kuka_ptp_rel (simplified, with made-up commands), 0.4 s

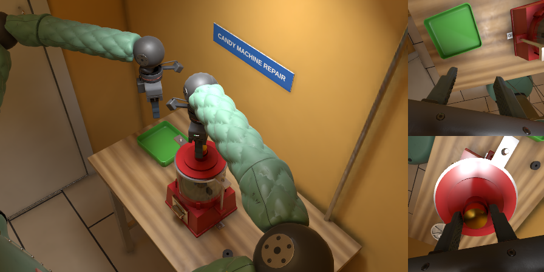R joints 129 28 -111 107 122 -80 120, 669 -4 295, -1 0 -100, 77 64 -1, 43. L joints 124 51 -107 114 113 -91 32, 670 229 283, 0 0 -100, -47 -88 0, 58. Torso joints 444. Base. Camera 206 -578 1121, 44 53 -73, 77 -63 1

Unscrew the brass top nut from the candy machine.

R: PTP_REL {A1 2.25, A2 -0.72, A3 -2.87, A4 0.04, A5 1.75, A6 2.15, A7 18.42}
R: GRIP(20.7)
L: PTP_REL {A1 -0.03, A2 -0.05, A3 -0.01, A4 -0.07, A5 0.01, A6 0.00, A7 -0.02}
